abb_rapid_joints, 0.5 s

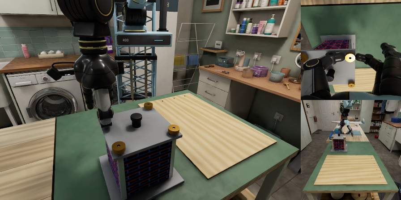R joints -12 55 -29 83 31 51 135, 829 -83 175, -1 0 -100, -95 -31 1, 26, tips 0 -28 158, 30 95 176, 0 22 160, -30 95 176. Torso joints 701. Base. Camera 1213 17 413, -89 7 -44, 7 100 1
MoveAbsJ [-12.2,54.8,-29.4,83.2,30.9,50.6,134.9], vmax, fine, tool0;
g_MoveTo 26.3;
Set_thumb [0.0,-27.6,157.5];
Set_index [30.3,95.0,176.2];
Set_middle [0.0,22.0,159.9];
Set_ring [-30.3,94.9,176.2];
Set_torso [701.4];
Set_base [0.0,0.0,0.0];

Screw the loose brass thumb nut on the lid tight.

MoveAbsJ [-4.1,52.3,-16.3,83.0,17.5,47.9,89.1], vmax, fine, tool0;
g_MoveTo 33.0;
Set_thumb [0.0,-28.9,157.5];
Set_index [30.3,113.4,165.5];
Set_middle [0.0,26.9,159.9];
Set_ring [-30.3,113.5,165.5];
